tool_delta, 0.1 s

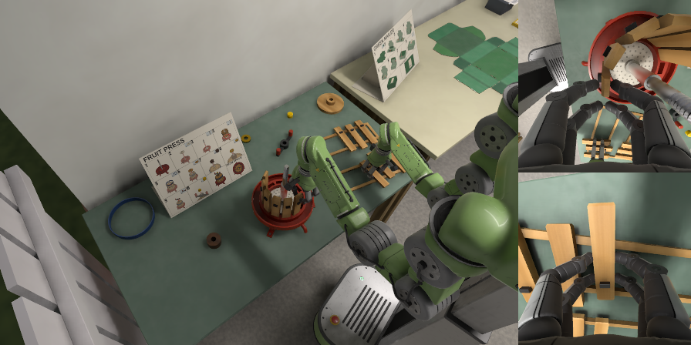R 488 1237 845, 1 100 1, -85 2 -53, 26, tips 19 -21 146, 18 20 146, -18 21 146, -18 -21 147. L 153 1055 626, 0 100 1, -60 0 80, 15, tips 19 15 147, 18 -16 146, -18 -10 146, -18 9 146. Base. Camera 1220, 0 83 56, 100 0 0

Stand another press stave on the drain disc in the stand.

R500500492500500500484t500514495i500480493m500481494r500520492 L496499478502499500512t500505499i500494500m500490500r500511500 B500500500
